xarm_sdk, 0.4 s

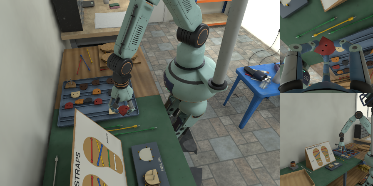R 387 205 129, 0 0 -100, 55 -84 0, 46, tips 0 -31 146, 26 16 146, -27 15 146. Base. Camera 460 800 797, -18 -70 -69, -97 24 0
arm.set_servo_cartesian([386.9, 204.9, 129.2, 180.0, -0.2, 33.4])
arm.set_gripper_position(273)
arm.move_thumb(0.0, -30.9, 145.8)
arm.move_index(25.8, 15.9, 145.9)
arm.move_middle(-27.1, 15.4, 145.5)
base.move(0.0, 0.0, 0.0)

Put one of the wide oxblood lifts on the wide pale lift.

arm.set_servo_cartesian([369.1, 308.3, 128.4, 180.4, -0.5, 52.5])
arm.set_gripper_position(185)
arm.move_thumb(0.0, -12.4, 138.3)
arm.move_index(3.8, -0.1, 134.9)
arm.move_middle(-4.7, 2.1, 135.0)
base.move(-0.1, 0.0, 0.0)
